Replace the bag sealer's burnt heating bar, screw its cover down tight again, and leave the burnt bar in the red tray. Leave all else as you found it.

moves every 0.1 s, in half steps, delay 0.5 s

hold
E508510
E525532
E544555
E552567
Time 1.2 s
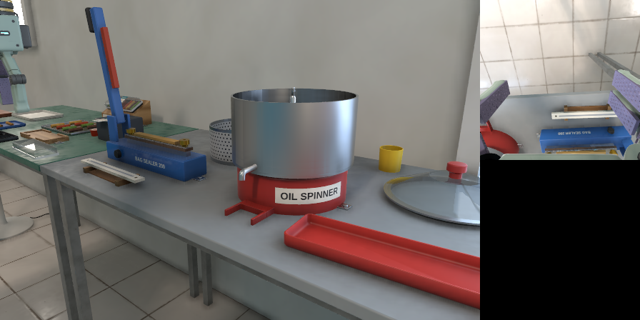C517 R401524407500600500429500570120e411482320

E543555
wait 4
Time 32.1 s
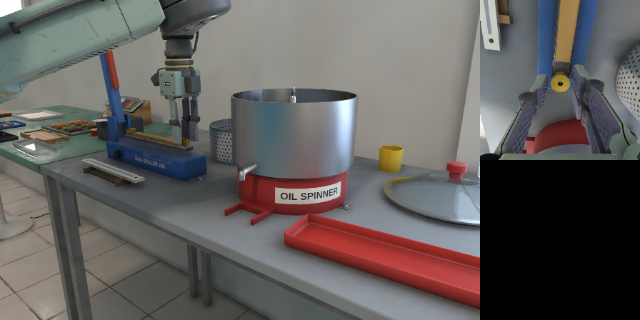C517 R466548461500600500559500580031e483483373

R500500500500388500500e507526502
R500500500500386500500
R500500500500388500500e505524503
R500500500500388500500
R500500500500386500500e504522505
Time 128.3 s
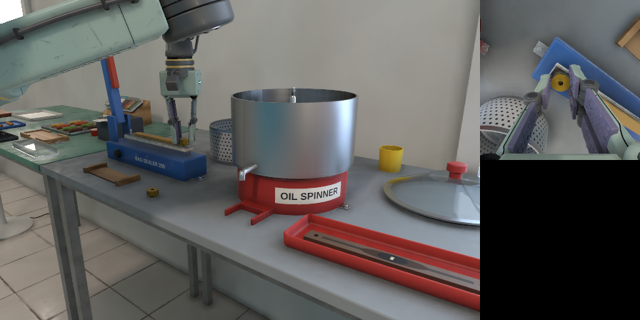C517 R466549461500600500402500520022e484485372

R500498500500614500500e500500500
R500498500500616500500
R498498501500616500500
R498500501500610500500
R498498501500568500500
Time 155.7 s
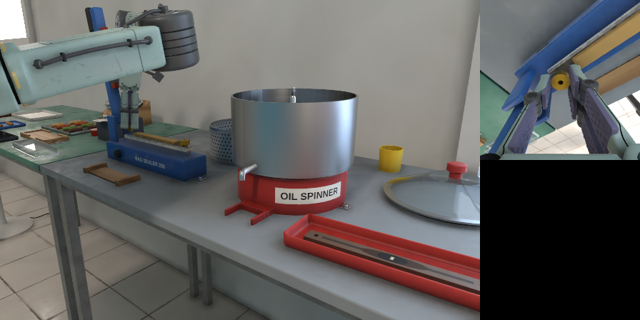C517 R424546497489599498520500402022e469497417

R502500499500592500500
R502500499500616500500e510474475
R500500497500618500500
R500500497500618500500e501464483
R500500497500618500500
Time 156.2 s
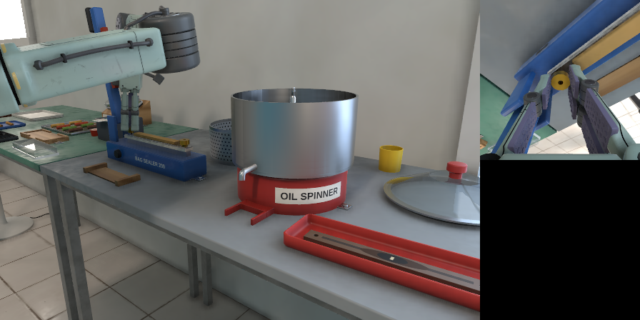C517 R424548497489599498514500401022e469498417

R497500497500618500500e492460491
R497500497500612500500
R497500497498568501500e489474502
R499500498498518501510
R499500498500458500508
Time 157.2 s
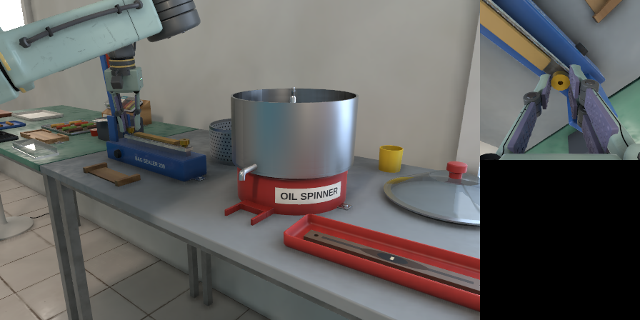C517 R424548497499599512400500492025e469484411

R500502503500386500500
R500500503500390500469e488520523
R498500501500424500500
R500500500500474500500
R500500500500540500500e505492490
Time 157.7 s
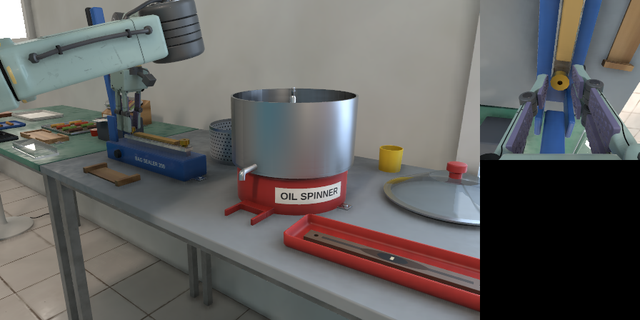C517 R425548497490599505455500411030e471493413

R500500497500590500500
R500500497500614500500e510472475
R500500497500618500500
R500500497500618500500e501464483
R497500497500620500500
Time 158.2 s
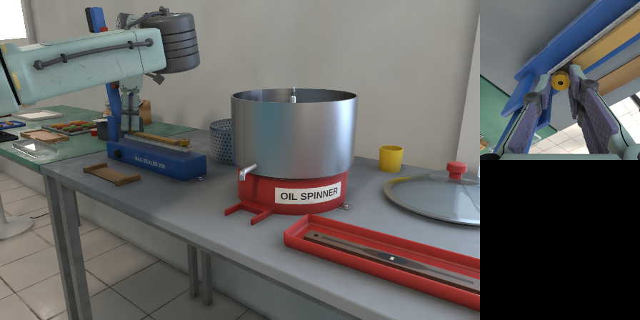C517 R425548497489599498513500401023e469498417

R497500497500618500500e489460496
R497500497500612500500
R499500498500570500500
R499500498498520501510e496490501
R499500498498456501509
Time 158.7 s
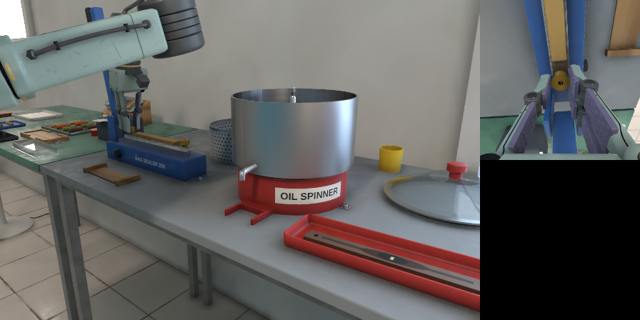C517 R425548497493599509422500438022e472491412

R500498500500410500500e511528498
R503500503500388500500
R503500503500384500500e507536508
R501502502500382500500
R500500503502382499500e494528521
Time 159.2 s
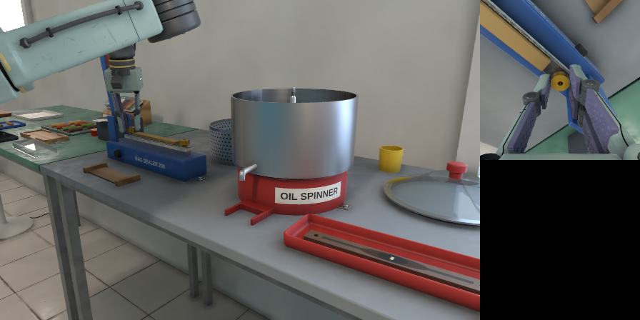C517 R424548496499599511400500492026e470484411

R500500503502386499500
R500500503500392500469e487516525
R498502501500426500500
R500500500500474500500
R500500497500538500500
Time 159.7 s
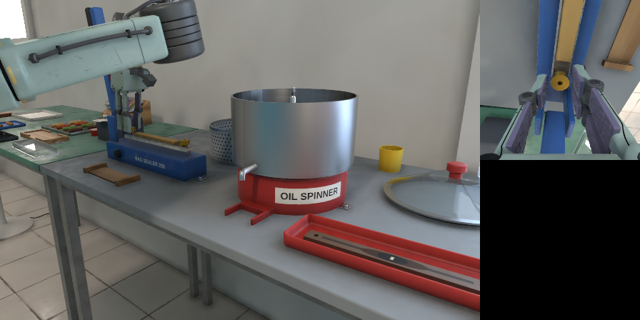C517 R425548497489599505456500410031e472493413

R502498499500590500500e510482481
R500498497500614500500
R500498497500620500500e506468479
R500498497500620500500
R499498498500620500500e495460488
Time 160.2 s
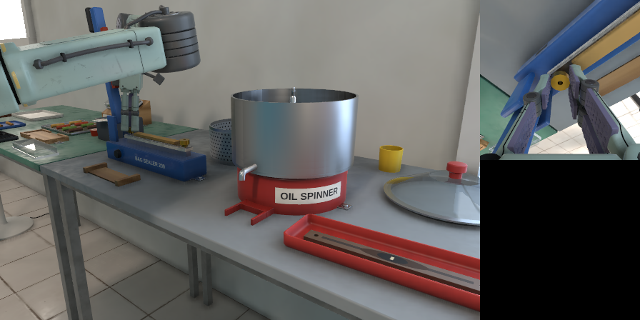C517 R425548497488599498513500401023e470498417

R499498498498620501500
R497498497498612501500e486458499
R499498498500570500500
hold
hold
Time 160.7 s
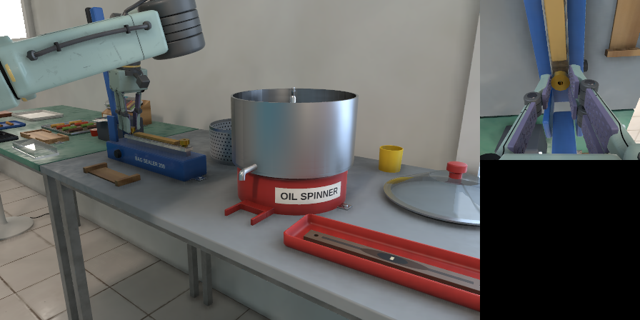C517 R425548497493599509422500438022e472492412

hold
R499498498500452500510
R500498500500406500509e511532501
R500498500498384501500
R501500502499382498500e505536509
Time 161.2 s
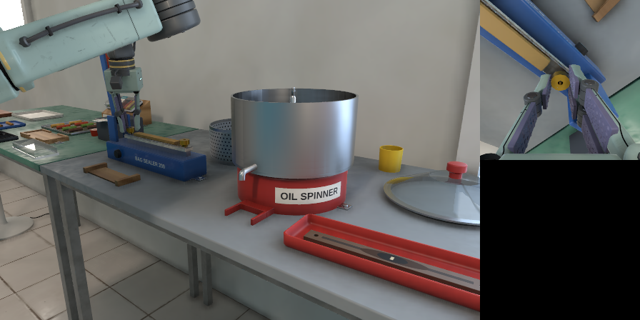C517 R424548497500599512400500498022e469484411

R501502502500382500500
R500500503500384500500e494528521
R500500503500384500500
R500500503500390500469e487516525
R500502500500426500500
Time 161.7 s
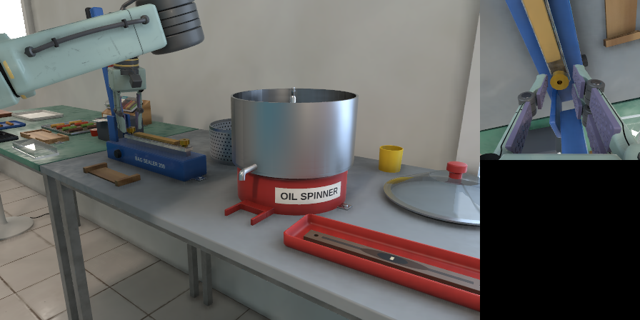C517 R424548497493599509422500437032e471490411

R500500500502474499500
R500500500502540499500
R502500499500590500500e511486480
R500500497500614500500e510472475
R500500497500618500500
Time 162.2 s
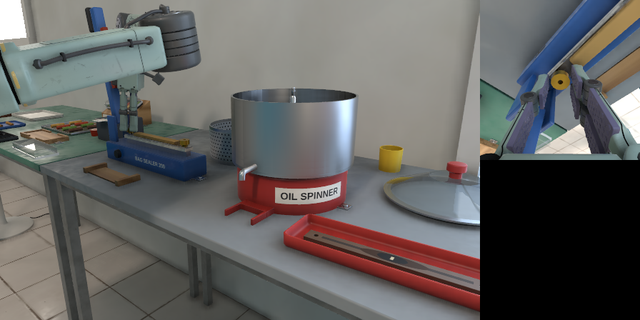C517 R425548497488599498512500401025e470497416

R499500498500618500500e501466483
R497500497500620500500
R497500497500620500500e491458492
R497500497500610500500
R497500497500568500500
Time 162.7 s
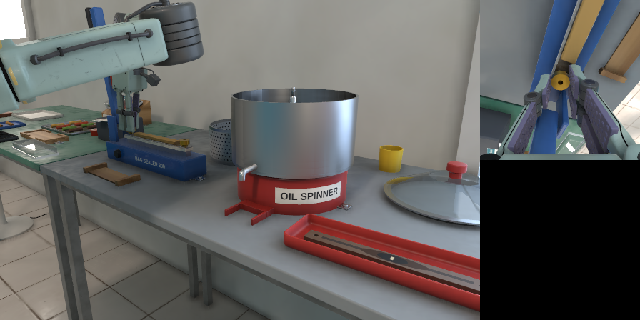C517 R425548497490599505455500411022e471495414

R499500498498520501510
R499500498498458501509e504510499
R500500500500410500500
R501500502500386500500e511536504
R503500503500382500500
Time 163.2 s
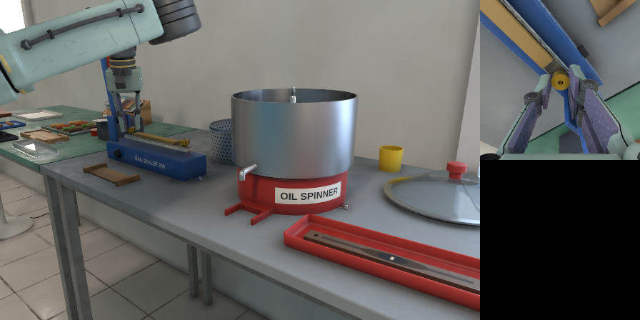C517 R424548497500599512400500492022e470485411

R503500503500382500500e500534516
R500500503500384500500
R498500501500384500500e490522522
R498500501500390500469
R500500500500426500500
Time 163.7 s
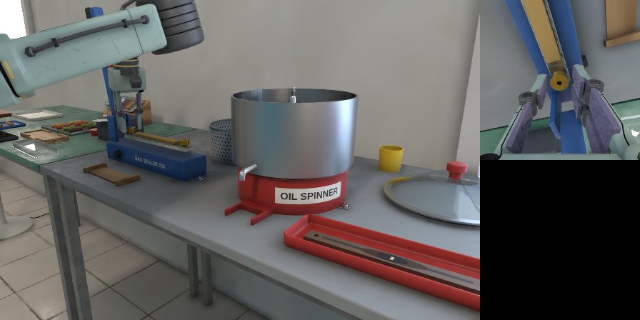C517 R424548497493599509422500437031e471489411

R501500502502476499500
R500500500502538499500e505488490
R500500500500590500500
R502500499500614500500e510472475
R500500497500620500500
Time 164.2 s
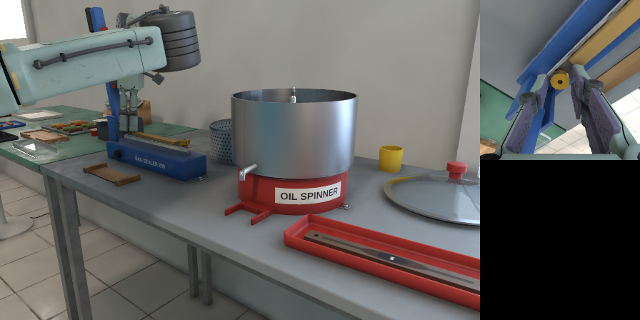C517 R424548497488599498512500401029e470497416

R500500497500618500500e501464483
R499500498500618500500
R499500498500620500500e489458493
R499500498500612500500
R499500498500570500500
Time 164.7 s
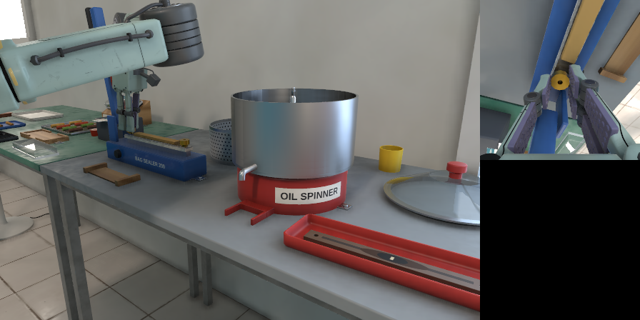C517 R425548497490599505454500411022e471495414

R499500498500520500510
R499500498498456501509e504508499
R502500499498408501500
R504500502500388500500e513538502
R501500502500384500500
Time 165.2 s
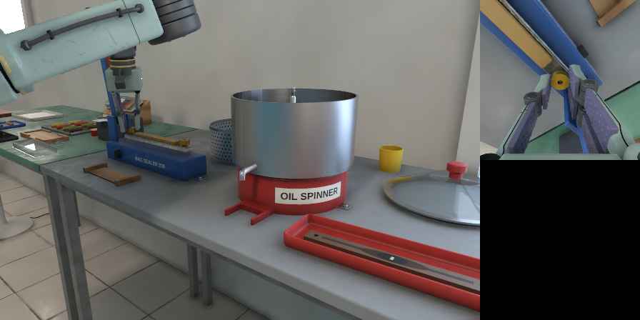C517 R424548497499599512400500493022e470485411

R500500503500384500500e499532517
R500500503500382500500
R500500503502384499500e491522521
R500500503500390500469
R500500500500428500500
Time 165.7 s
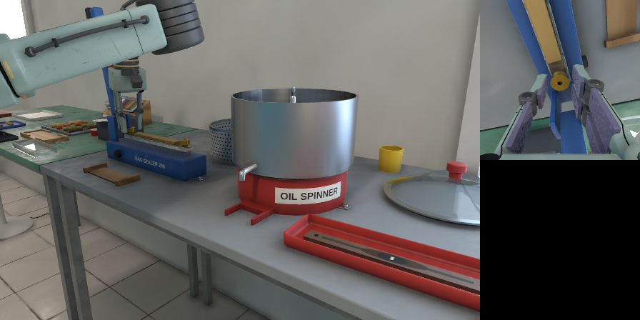C517 R425548497493599509422500438031e471490411

R500502500500476500500
R500500500502540499500e505488490
R499500498500590500500
R500498497500614500500e510472475
R500500497500620500500
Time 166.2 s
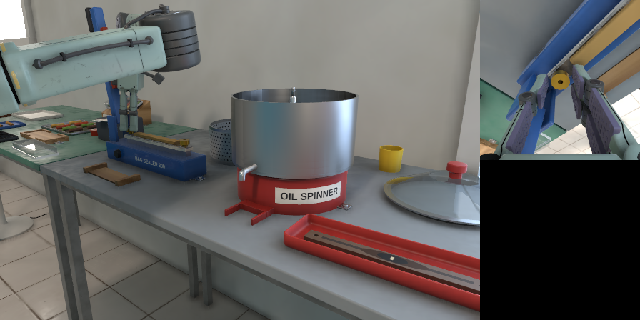C517 R425548497489599498512500401031e470497416

R500500497500620500500e501464483
R499500496500620500500
R497500497500616500500e491460492
R497500497498608501500
R497500497498570501500
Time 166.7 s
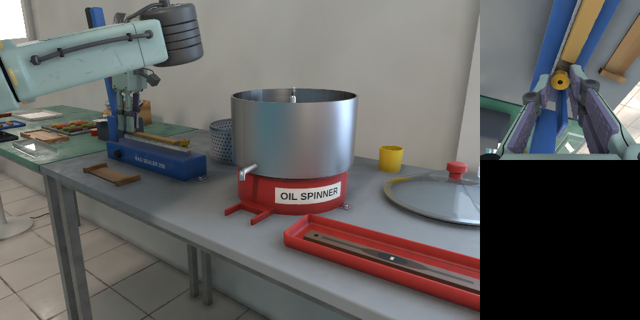C517 R425548497490599505455500411024e471495414

hold
Re499492498
hold
hold
R499500498498452501510
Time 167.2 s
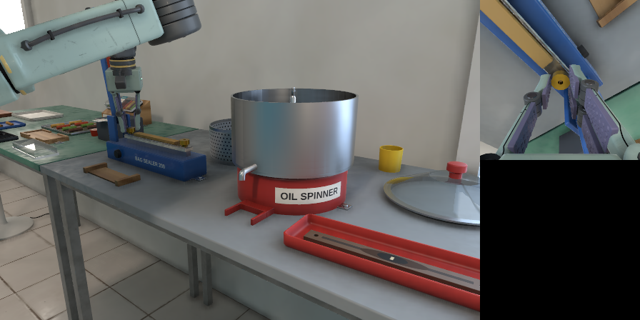C517 R424548497500599511400501493022e470486411

R499500498498404501508e514536498
R500500500498384501500
R501498502500384500500e507536508
R500500503500384500500
R500500503500382500500e494528521
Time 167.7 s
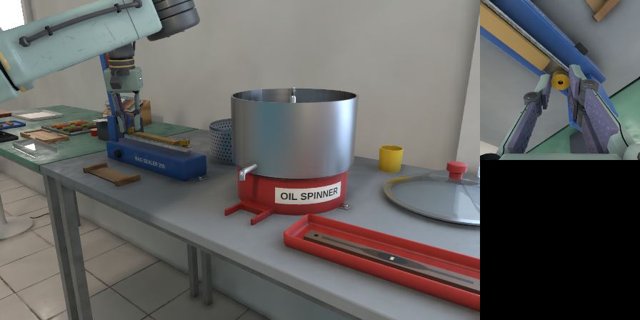C517 R424548497500599511400501494022e469484411

R500502503500382500500
R501500502500390500470e488520523
R500500500500428500500
R500500500500476500500
R500500500502538499500e505490490
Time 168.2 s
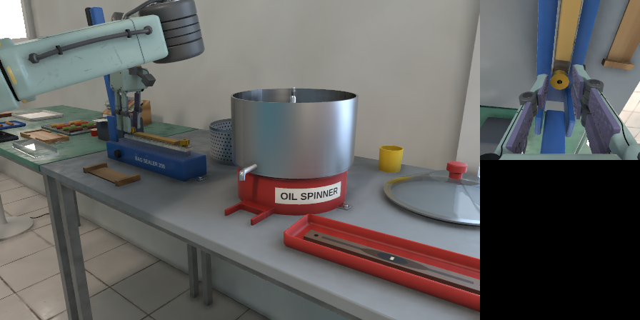C517 R424548497490599505455500411030e471493413

R499500498500590500500
R500500497500616500500e512474474
R500500497500620500500
R497500497500620500500e501464483
R497500497500616500500
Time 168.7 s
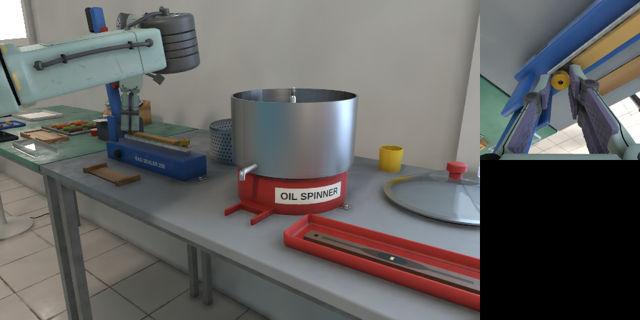C517 R425548497489599498514500401023e469498417

R497500497498620501500e491458492
R496500498498610501500
R496500498500570500500
R497500500500518500510
R499500498498456501509e504510499
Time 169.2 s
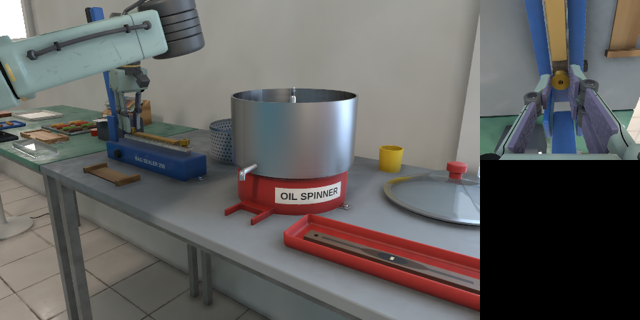C517 R425548497493599509421500439022e472492412

R500500500498408501500
R503500503500386500500e511536504
R503500503500384500500
R501500502500382500500e502534511
R500500500500382500500
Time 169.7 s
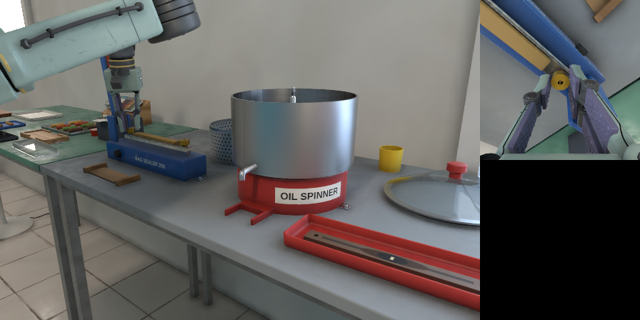C517 R424548496499599511400500492025e470485411

R500500503500382500500e491524521
R500500503500392500469
R498502501500426500500
R500502500502476499500
R500500500502540499500e507488486
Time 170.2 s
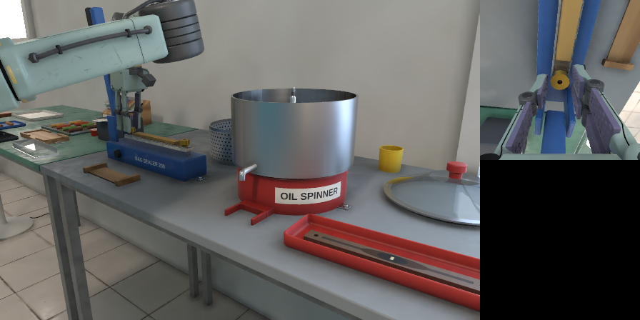C517 R425548497490599505456500410031e471493413

R500498497500590500500
R500498497500614500500e510472475
R500498497500620500500
R499498496500620500500e501464483
R499498496500620500500e497460487
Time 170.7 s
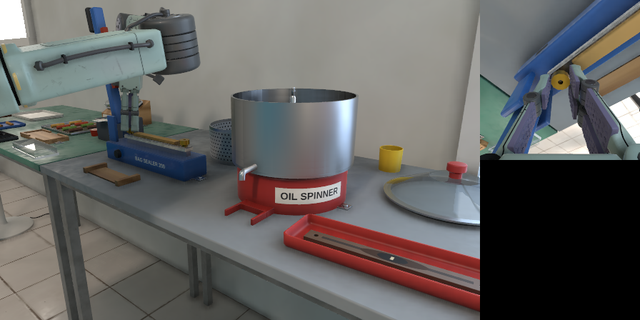C517 R424548497489599499514500401023e470498417

R497498497500618500500e491458492
R497498497500610500500
R497498497500572500500e490476501
R497498497500520500510
R499498498498456501508e504510499
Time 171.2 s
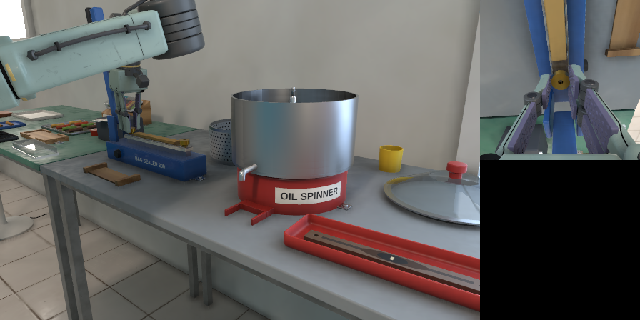C517 R425548497493599509421500439022e472492412

R500498500498410501500
R501500502500390500500e511536504
R501502502500382500500
R501500502500382500500e500532513
R500502503500386500500
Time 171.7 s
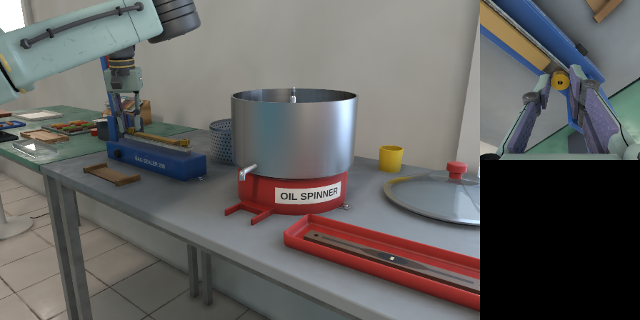C517 R424548496499599512400500491027e470485411

R500500503502384499500e491522521
R500500503500392500469
R500500500500428500500
R500502500500476500500
R500500500502538499500e505490490
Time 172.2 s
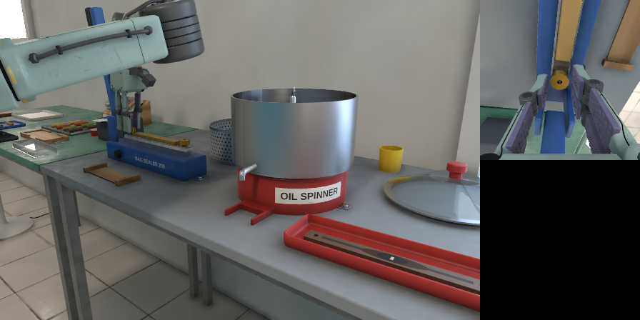C517 R425548497490599505455500410030e471493413

R500500497500590500500e510476478
R500500497500614500500
R500500497500618500500e506468479
R500500497500616500500
R497500497500616500500e495464491
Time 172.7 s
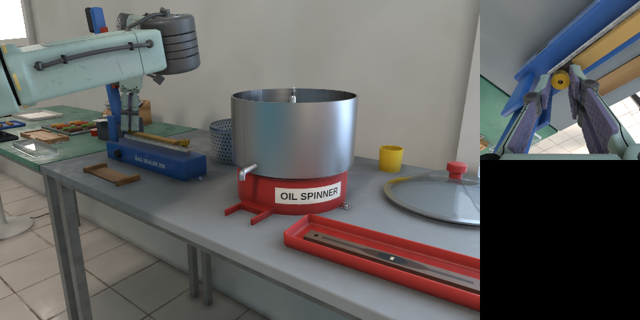C517 R425548497489599498513500401023e470498417

R497500497498620501500
R497500497498612501500e486460499
R497500497498570501500
R497500497498528501500
hold
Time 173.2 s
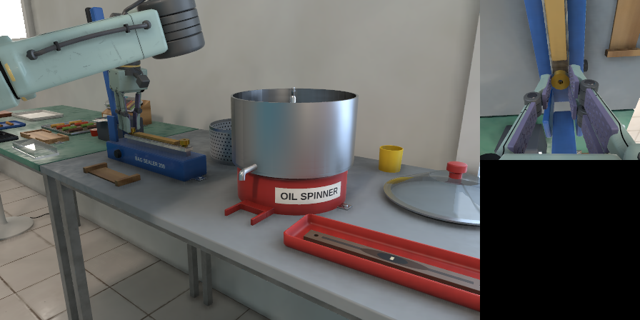C517 R425548497493599509422500438022e472491412

hold
R499500498498450501510
R499498498498404501509e513534500
R501498502500382500500
R501500502500384500500e505532509
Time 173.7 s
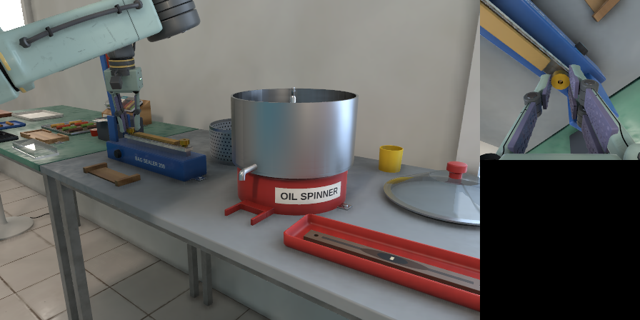C517 R424548497500599512400500498022e469484411

R501502502500384500500
R500500503500384500500e496530520
R500500503500382500500
R500500503500392500469e487518525
R501502502500426500500
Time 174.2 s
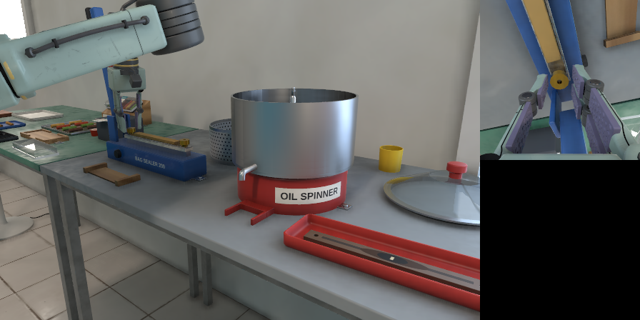C517 R424548497493599509422500437031e471490411

R500500500502474499500
R499500498502538499500
R499500498500590500500e510482481
R500500497500616500500
R500500497500620500500e507468478
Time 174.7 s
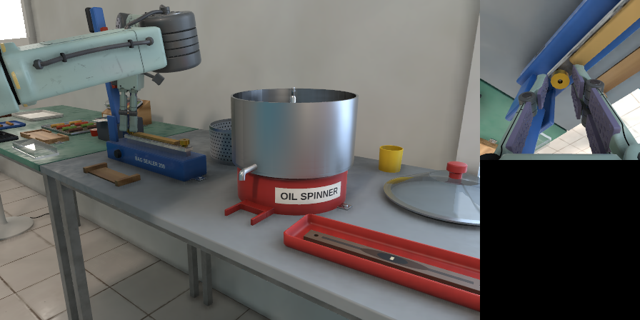C517 R424548497488599498512500401030e470497416

R499500498498622501500
R499500498498618501500e495462488
R497500497498620501500
R497500497498610501500e487462498
R497500497500570500500
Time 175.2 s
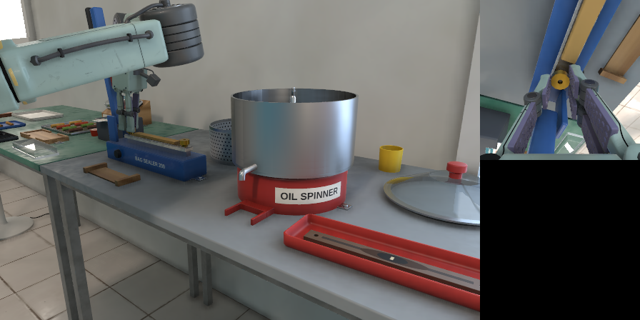C517 R425548497490599506455501411022e471495414

R499500498500518500510
R499498498498456501509
R500498500498410501500e511532501
R501500502500388500500
R501500502500384500500e505534509
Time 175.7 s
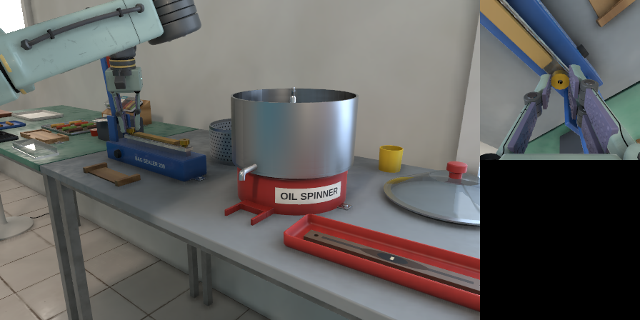C517 R424548497500599512400500493022e470485411

R501502502500382500500
R501500502500384500500e496530520
R500500503500384500500
R500500503500392500469e487516525
R498502501500428500500
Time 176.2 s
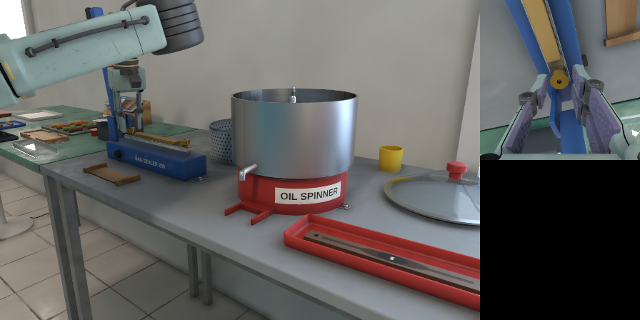C517 R424548497493599509422500437031e471490411

R500500500502476499500
R500500500502538499500
R500500500500590500500e510482481
R502500499500616500500
R500500497500618500500e506468479
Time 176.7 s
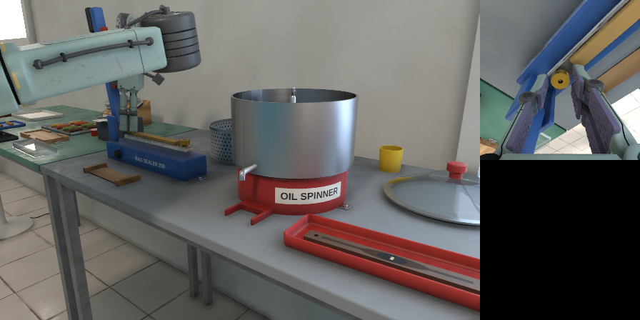C517 R424548497488599498512500401029e470497416

R499500498500620500500
R499500498500620500500e497462487
R499500498500618500500
R497500497500610500500e487460498
R499500498500572500500
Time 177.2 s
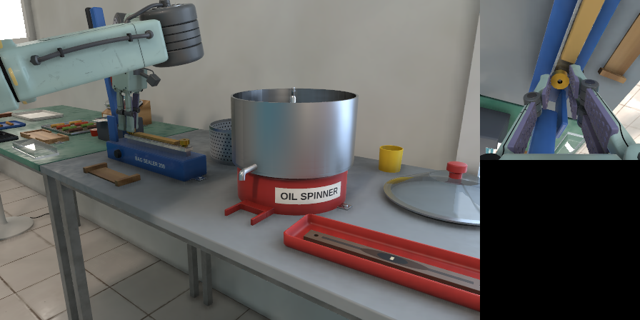C517 R424548497490599505455500411022e471495414

R499500498498520501510
R499500498498458501509
R502498499500410500500e511530498
R503500500500386500500
R501500502500382500500e505534509
